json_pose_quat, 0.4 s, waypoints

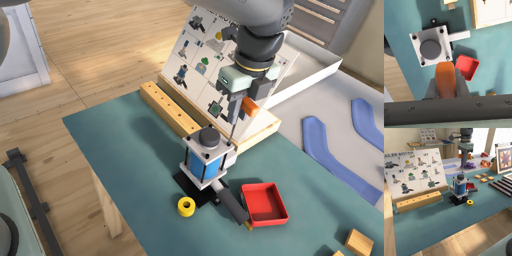R 568 -92 1092, 0 -1 -100, 99 -14 0, 19. Camera 200 -342 1474, 49 51 -71, 78 -62 9
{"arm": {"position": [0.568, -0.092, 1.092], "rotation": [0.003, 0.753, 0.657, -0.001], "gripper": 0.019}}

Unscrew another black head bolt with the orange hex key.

{"arm": {"position": [0.571, -0.092, 1.091], "rotation": [0.002, 0.371, 0.929, 0.001], "gripper": 0.000}}
